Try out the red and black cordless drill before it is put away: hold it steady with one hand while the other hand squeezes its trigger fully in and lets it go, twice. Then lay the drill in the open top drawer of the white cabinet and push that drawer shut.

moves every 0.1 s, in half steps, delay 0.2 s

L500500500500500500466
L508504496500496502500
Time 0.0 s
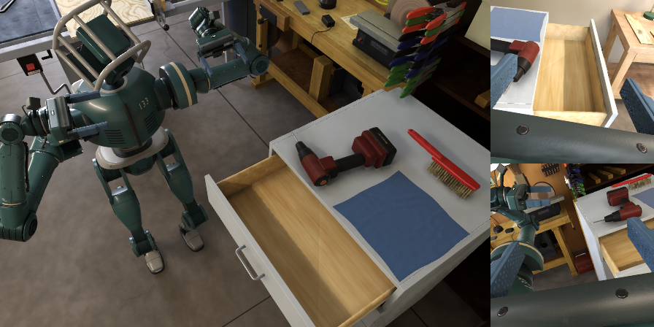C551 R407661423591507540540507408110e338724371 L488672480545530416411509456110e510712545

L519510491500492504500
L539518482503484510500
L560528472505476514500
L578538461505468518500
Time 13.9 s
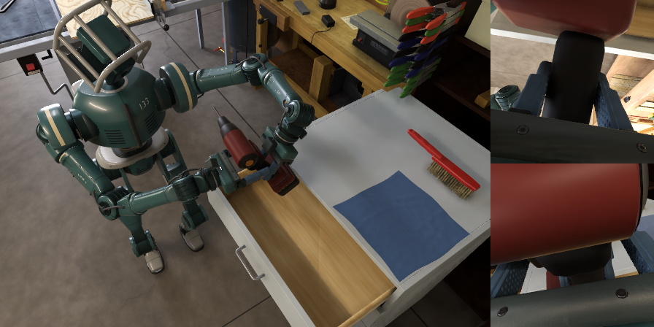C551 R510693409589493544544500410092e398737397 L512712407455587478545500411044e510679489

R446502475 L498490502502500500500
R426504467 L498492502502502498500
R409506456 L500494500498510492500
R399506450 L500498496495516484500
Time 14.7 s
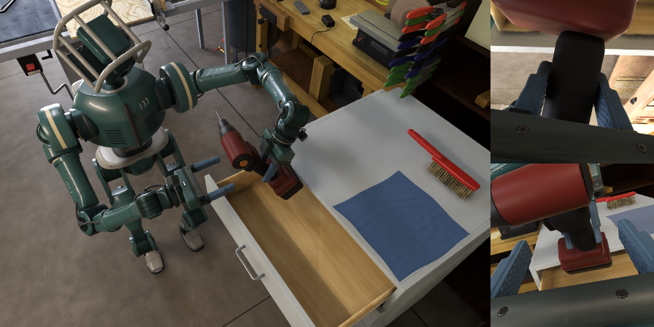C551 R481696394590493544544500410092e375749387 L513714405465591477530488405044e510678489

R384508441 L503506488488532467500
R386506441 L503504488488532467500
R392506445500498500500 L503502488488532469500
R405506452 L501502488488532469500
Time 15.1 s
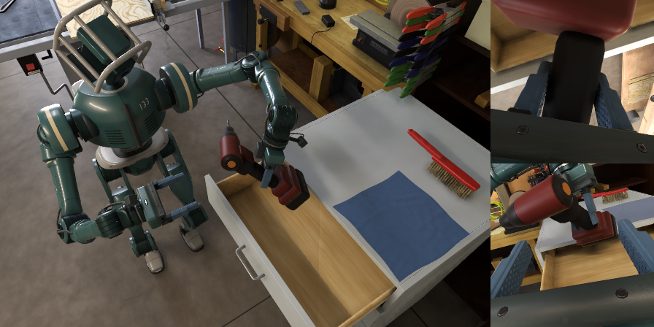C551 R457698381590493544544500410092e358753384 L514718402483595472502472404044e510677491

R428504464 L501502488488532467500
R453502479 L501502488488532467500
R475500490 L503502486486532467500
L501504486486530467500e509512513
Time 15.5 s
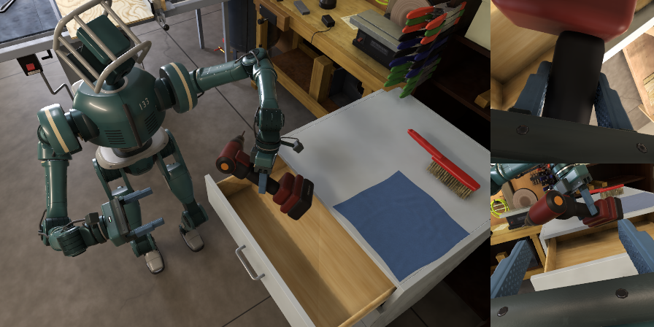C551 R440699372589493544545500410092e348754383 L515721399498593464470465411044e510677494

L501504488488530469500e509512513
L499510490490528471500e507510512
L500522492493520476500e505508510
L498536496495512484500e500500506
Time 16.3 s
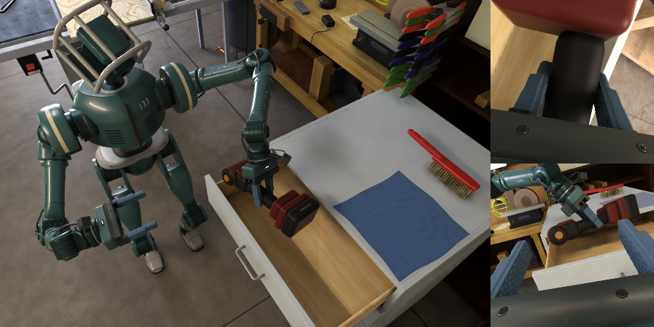C551 R438700371589493545545500411092e347754383 L516735394513584448433469433044e513682497

L523552521506500494500e504506504
L527552522509500491500e504512498
L523556521513500487500
L519558517515500483500
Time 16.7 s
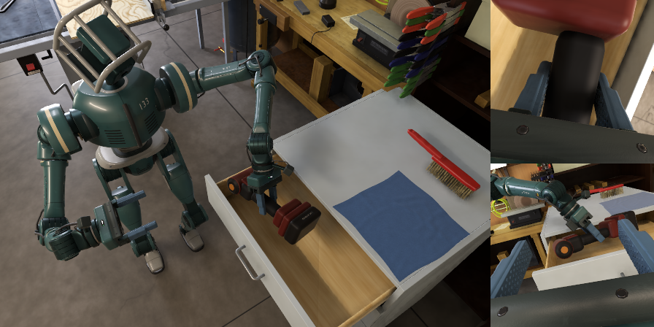C551 R438700371589493545545500411092e347754383 L520749397514585450432471432044e514684497

L509560513519500479500
L503560510521500479500
R496500500 L500556506519500481500
L500550506515500483500
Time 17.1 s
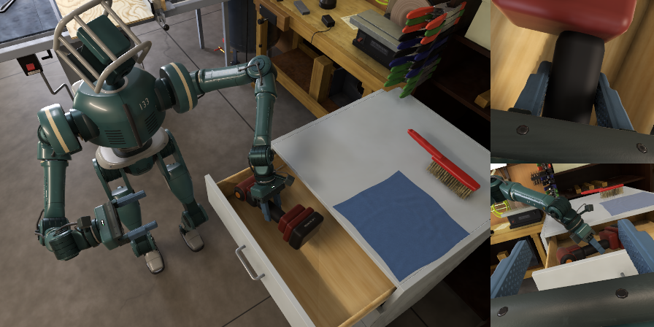C551 R438700371589493545545500411092e347754383 L524764399524588459430486430044e513685489

L500536506511500489500
L498522504508500494500e499514482
L498508504e502512492
L498500502e500502496
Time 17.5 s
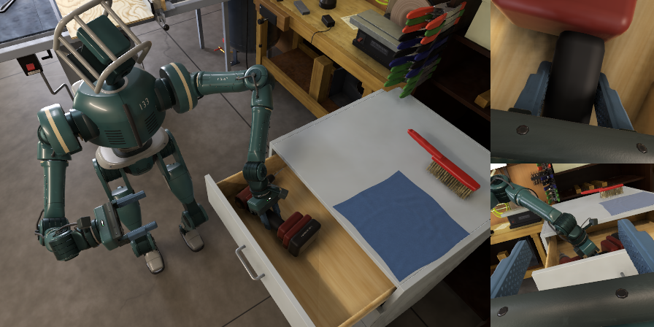C551 R438700371589493545545500411092e347754383 L525775400531589467429499429044e511688482

L498496504e500500498
Le500500498
hold
hold
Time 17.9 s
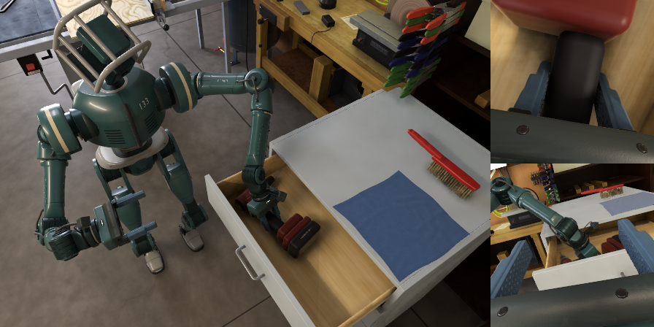C551 R438700371589493545545500411092e347754383 L525777400533589467429500429044e512688482

hold
hold
R500500502
L496494502
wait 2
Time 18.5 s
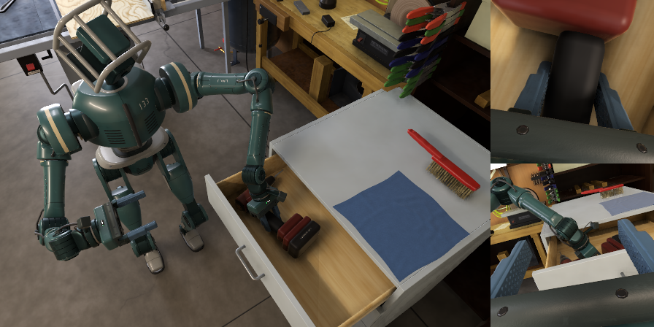C551 R438700371589493545545500411092e347754383 L525777400533589468429501429044e512688482

L498490502502500502500
hold
hold
L498492502502500500500
L498500500500500498516
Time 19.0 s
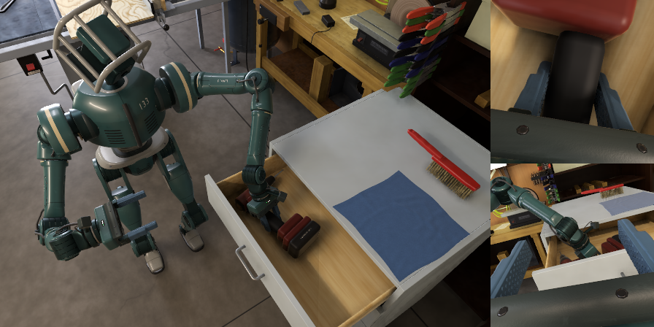C551 R438700371589493545545500411092e347754383 L525777400533589468429500429044e512688482

hold
hold
hold
L500504504
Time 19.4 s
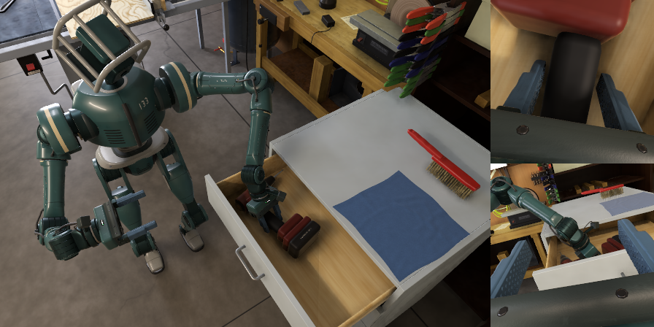C551 R438700371589493545545500411092e347754383 L525776400534588467429501429060e511688481

L500494502
R500498500 L498480502498500500500
L498458500
L498434500500502500460
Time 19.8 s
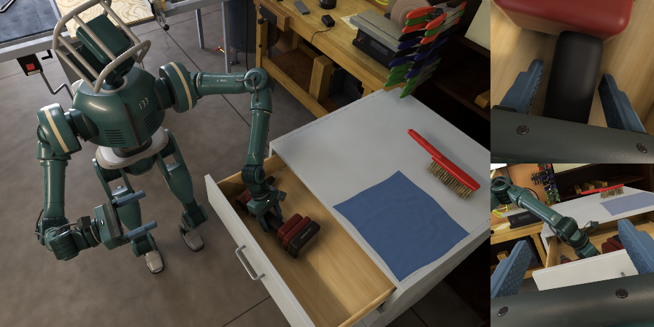C551 R438700371589493545545500411092e347754383 L525775400534588467429500429060e511687482

L496412498502508502460
L492400497502512502460
L486394495502516502460e494468528
L480394493504520500462e493472524
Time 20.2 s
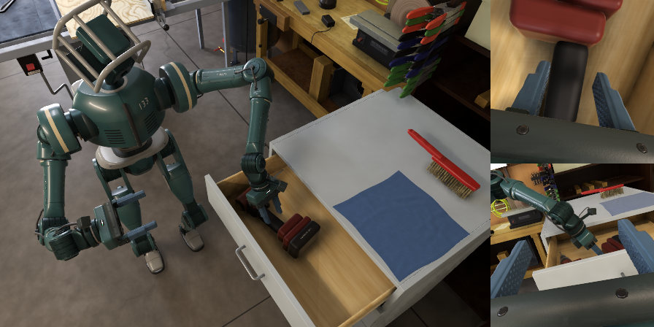C551 R438700371589493545545500411092e347754383 L524758400531589466426500433038e510680488

L461414492504524502500
L439440494504526502500
L411468493504530502500
L391488493504532502500
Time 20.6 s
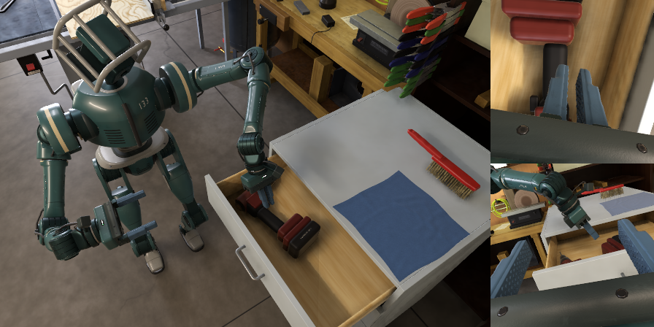C551 R438700371589493545545500411092e347754383 L516739398524590463416501446002e509674492

L381502493506534504500e487488479
L381506493506534504500e486492473
L383512495506534502500e486494467
L390516497504532502500e486498465
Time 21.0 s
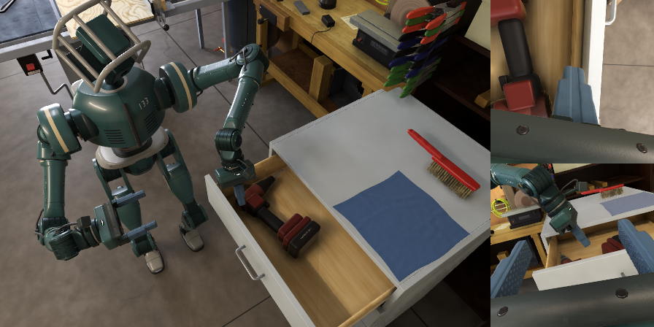C551 R438700371589493545545500411092e347754383 L492738397514592462405501468000e506671488

L414532497502526504500e498516466
L444550499502518504500e510538469
L478560505e517544481
L505558512500504500500e518536499
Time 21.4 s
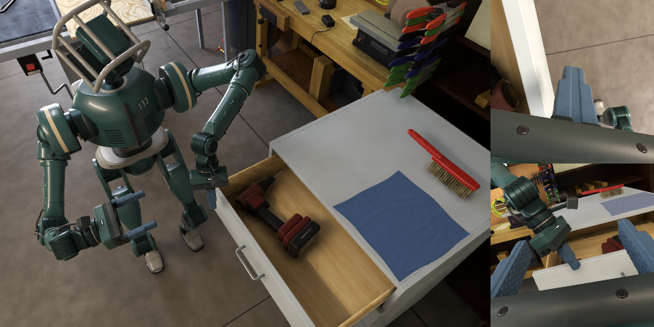C551 R438699371589493545545500411092e347754383 L474743396506593463401500485000e504672482

L527540518
L544522527
L560508536
L573502544
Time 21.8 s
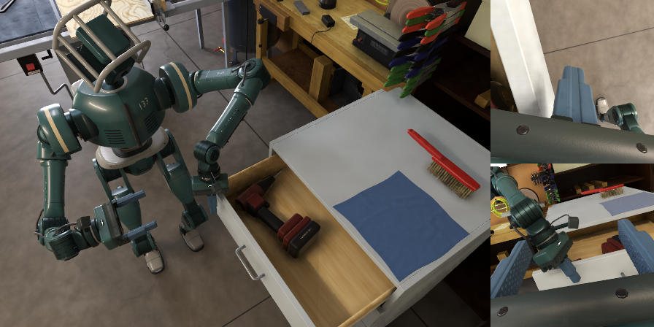C551 R438700371589493545545500411092e347754383 L477754400505593463401500488000e509680483

L590502555e521506579
L594502556e513496581
L594502556e511504581
L596502556
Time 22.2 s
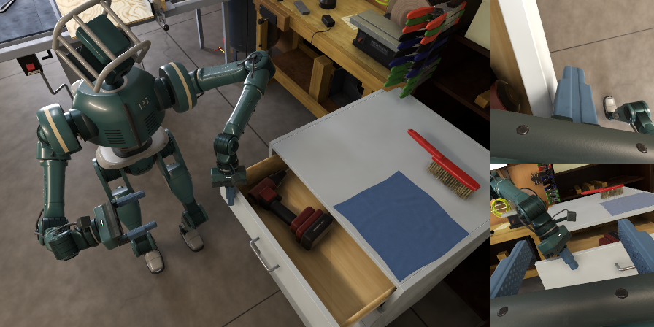C551 R438700371589493545545500411092e347754383 L493754410504593463401500488000e513681499

L598502556
L598500556
L589500551
L583500545
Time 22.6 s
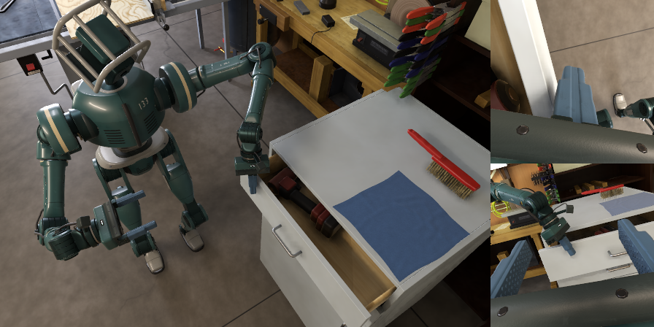C551 R438700371589493545545500411092e347754383 L512754421504593463401500488000e515686515

L568500538
L556500531
L537500520
L525500512
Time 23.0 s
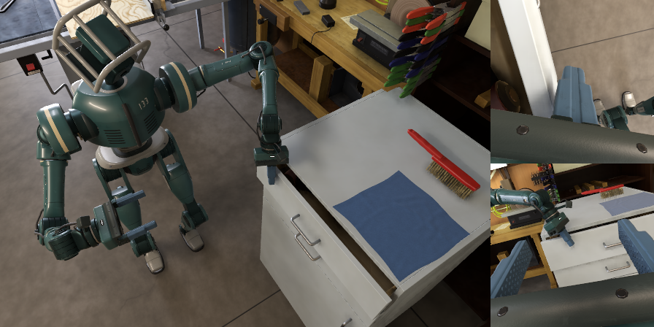C551 R438700371589493545545500411092e347754383 L525754430504593463401500488000e515691524

hold
hold
L504500502
hold
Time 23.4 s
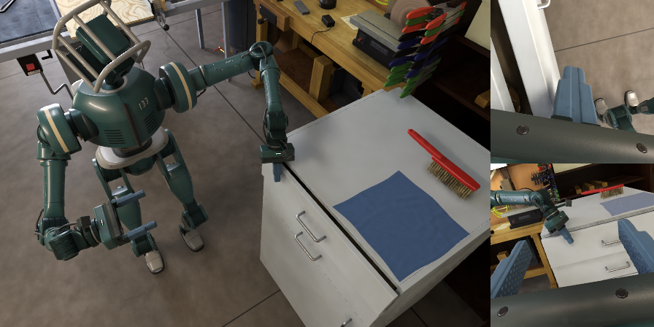C551 R438700371589493545545500411092e347754383 L528754431505593463401500488000e515692525

hold
L506500504
L510500505e502512504
L514500507e500510508
L514500507e500506506
L514500507
L512500507
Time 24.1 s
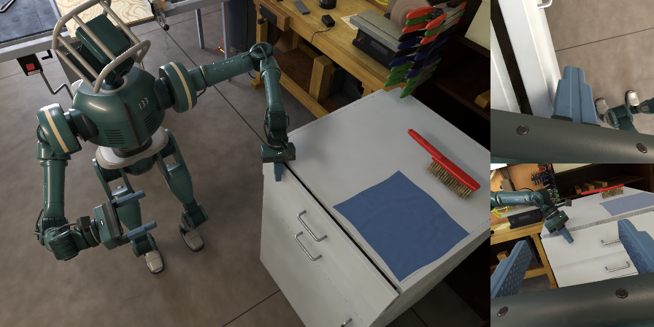C551 R438700371589493545545500411092e347754383 L530754432505593463401500488000e515694526

L514500507
L514500507
L502500500500500500500
hold
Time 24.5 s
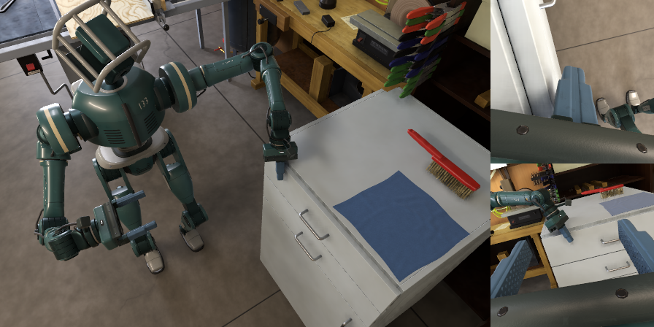C551 R438700371589493545545500411092e347754383 L531754433504593463401500489000e515694527

hold
hold
hold
hold
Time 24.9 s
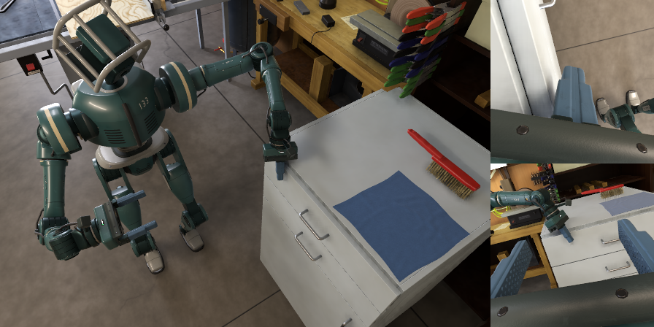C551 R438700371589493545545500411092e347754383 L531754433504593463401500489000e515694527

L494498494
L481494487500498500540
L464484476500500500540
L452472471500500500540
L444458467500500500540
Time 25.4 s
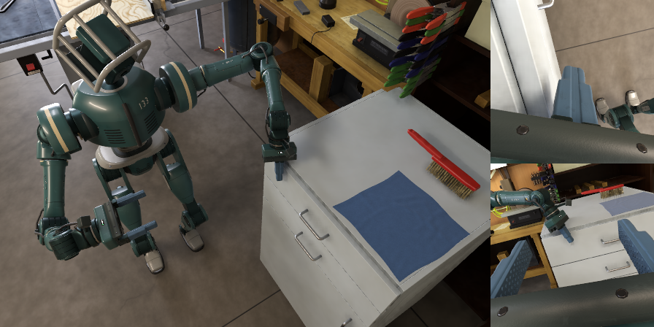C551 R438700371589493545545500411092e347754383 L528753431505593463401500488004e515692525

L444448467500500500540
L448442467500500500534
L452442471e492468470
L463456478
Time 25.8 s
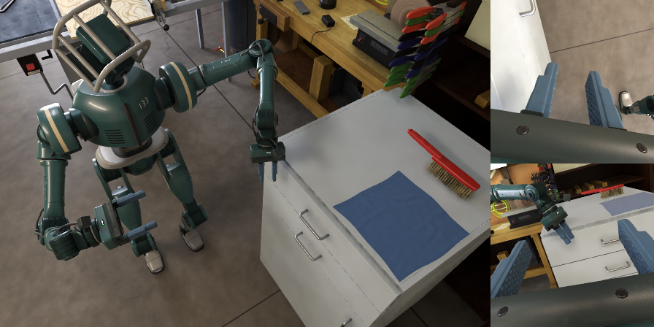C551 R438700371589493545545500411092e347754383 L518746425505593463401500488036e515686520

L475472486
L490486493
hold
L500500500
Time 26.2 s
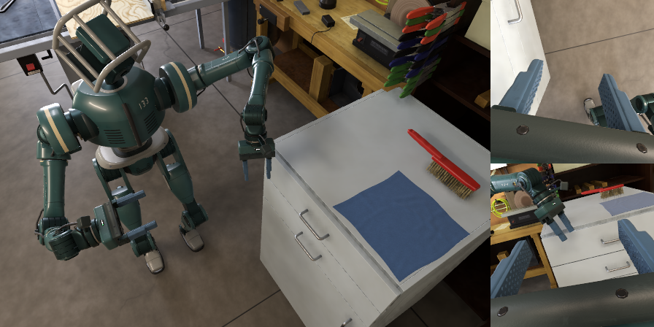C551 R438700371589493545545500411092e347754383 L510736420505593463401500488061e513680515

hold
hold
hold
hold
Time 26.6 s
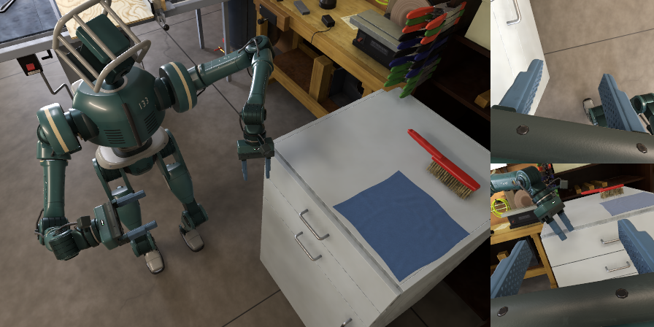C551 R438700371589493545545500411092e347754383 L510735420505593463401500488061e513680515

hold
hold
hold
hold
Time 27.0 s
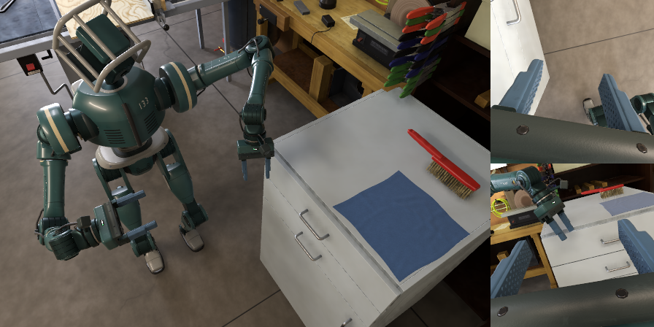C551 R438700371589493545545500411092e347754383 L510735420505593463401500488061e513680515

done
